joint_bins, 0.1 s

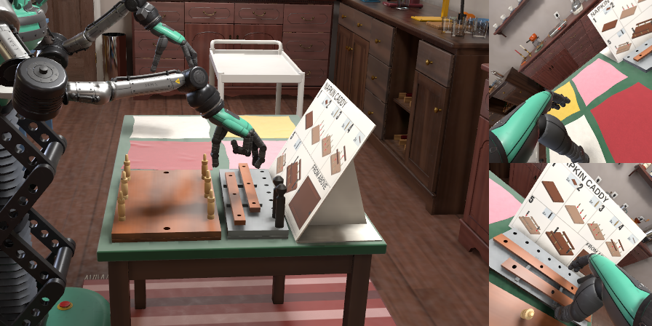R joints 40 47 -48 90 36 -59 37, 550 -260 884, 0 -1 -100, 100 0 0, 80, tips 15 1 124, 23 94 126, 7 98 125, -9 40 66, -21 39 60. L joints 7 34 -1 129 28 -91 21, 417 263 991, 1 0 -100, -100 0 -1, 96, tips 15 12 123, 21 -106 124, 4 -106 125, -13 -107 122, -28 -104 102. Torso joints 325. Base. Camera 385 -1682 1406, 12 93 -34, 99 -12 3

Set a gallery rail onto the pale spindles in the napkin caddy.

126 128 128 127 126 131 130 159 129 132 128 128 123 128 128 125 128 128 128 128 128 128 128 128 128 128 128 128 128 128 255 128 128 128 128 128 128 128 128 128 128 128 128 128 128 128 128 128 128 128
